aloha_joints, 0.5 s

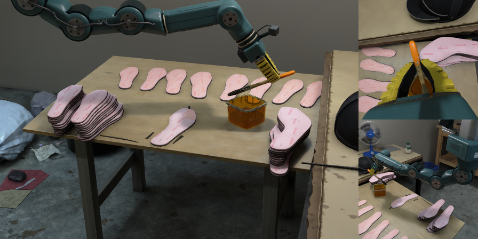R joints -39 56 26 18 -1 -65 2, 594 406 760, 46 36 -81, 61 -80 -1, 12. Torso joints 128. Base. Camera 1444 -905 1404, -62 65 -45, 73 68 -3
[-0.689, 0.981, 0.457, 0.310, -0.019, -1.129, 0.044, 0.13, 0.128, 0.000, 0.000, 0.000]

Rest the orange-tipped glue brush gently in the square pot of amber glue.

[-0.724, 1.063, 0.345, 0.288, -0.038, -1.025, 0.071, 0.10, 0.128, 0.000, 0.000, 0.000]
